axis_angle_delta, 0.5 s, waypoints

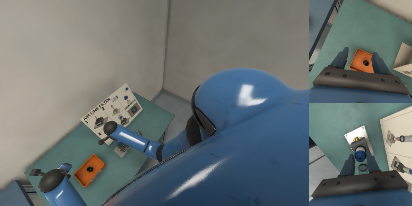R 436 -38 969, 0 0 -100, 100 4 0, 35. L 461 286 1039, 44 24 -86, 47 -88 0, 69. Base. Camera 86 -48 1763, 46 -39 -80, -65 -76 0

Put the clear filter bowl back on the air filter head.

right position: 0.0 0.0 1.5; rotation: 0.00 0.00 1.00 6.1; gripper: 5.0
left position: 0.0 0.0 0.0
base: 0.0 0.0 0.0
